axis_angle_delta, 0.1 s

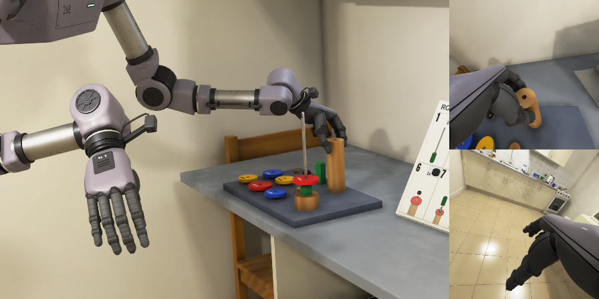R 307 -393 229, 24 -2 -97, 28 -96 9, 96, tips 15 -12 123, 26 105 124, 5 106 125, -16 106 122, -40 102 103. L 545 488 144, 32 -15 -94, -49 -87 -3, 42, tips 15 -17 124, 23 -74 126, 5 -74 125, -11 -40 66, -27 -38 60. Base. Camera 702 -1441 623, -22 95 -24, 97 21 -7

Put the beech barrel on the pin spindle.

right position: 0.0 0.0 0.0
left position: 0.0 0.0 0.0; gripper: 2.7; thumb: 0.1 -1.0 -0.1; index: 0.0 0.3 -0.1; middle: 0.0 0.3 -0.1; ring: 0.0 0.0 -0.1; little: 0.0 0.1 -0.1
base: 0.0 0.0 0.0
